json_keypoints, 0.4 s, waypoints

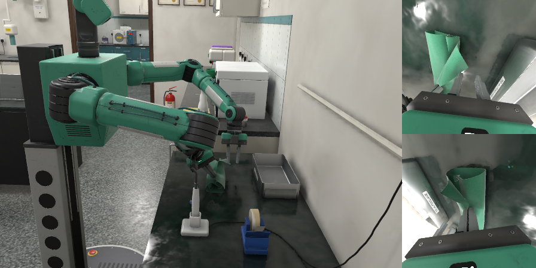R 512 90 805, 53 29 -79, -83 -1 -56, 2. L 603 182 830, -1 -27 -96, 100 0 -1, 30. Base. Camera 495 -1203 1421, -3 95 -32, 100 4 3
{"right": {"points": [448.5, 55.2, 900.2, 521.5, 90.6, 811.1, 503.5, 90.3, 798.9]}, "left": {"points": [604.5, 215.4, 945.3, 627.8, 182.4, 829.6, 578.1, 182.4, 830.2]}, "base": [0.0, 0.0, 0.000]}

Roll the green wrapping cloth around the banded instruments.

{"right": {"points": [450.2, 55.3, 897.1, 521.8, 90.2, 806.7, 505.1, 89.9, 795.6]}, "left": {"points": [577.4, 204.6, 929.4, 601.3, 169.5, 814.5, 551.5, 169.4, 814.9]}, "base": [0.0, -0.1, 0.000]}
